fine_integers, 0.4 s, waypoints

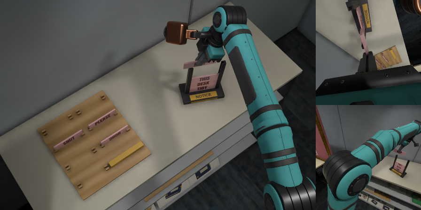R 711 -327 1072, 20 23 -95, -85 53 -4, 4. Camera 281 356 2244, 31 -35 -89, -72 -70 2
71144,-32685,107193,-13850,24909,1564,378

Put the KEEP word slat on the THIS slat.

70681,-37246,105534,-13500,25255,2109,0
